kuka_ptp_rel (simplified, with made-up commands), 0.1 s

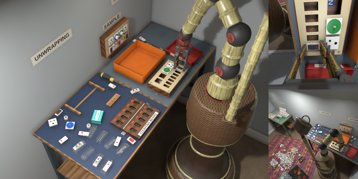R joints 45 -1 44 117 0 19 65, 288 -258 66, 0 0 -100, 94 -35 0, 47. Torso joints 252. Base. Camera 248 1228 1474, 16 -64 -75, -97 -24 0

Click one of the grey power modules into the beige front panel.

PTP_REL {A1 0.03, A2 -0.01, A3 0.00, A4 0.02, A5 0.05, A6 -0.01, A7 -0.07}
GRIP(61.6)
